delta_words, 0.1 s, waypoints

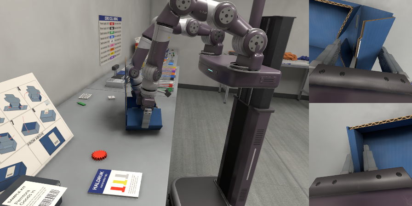R -26 457 1121, 33 93 15, 17 10 -98, 18. L -21 410 858, -10 99 11, 13 13 -98, 91. Base. Camera 478, 2 36 93, 100 -6 0

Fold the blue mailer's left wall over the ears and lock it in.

R right 5 down 9 tipaway 2 ccw 1 tipright 4 close 4 L left 5 up 22 away 22 tipaway 14 cw 1 tipright 2 close 1 B500500500
